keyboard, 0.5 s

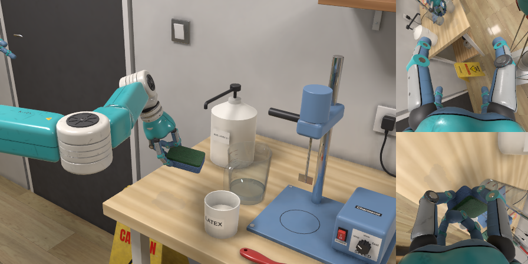R -58 544 1022, 39 91 13, 87 -32 -37, 0, tips 0 -25 123, 33 0 125, 0 -17 79, -33 0 125. L -592 362 1238, 71 63 -31, -37 -3 -93, 126, tips 0 73 123, 73 0 123, 0 -73 123, -73 0 123. Camera 688, 1 43 91, 100 -1 0

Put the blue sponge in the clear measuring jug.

R> d45 r66 w10 i21 e33
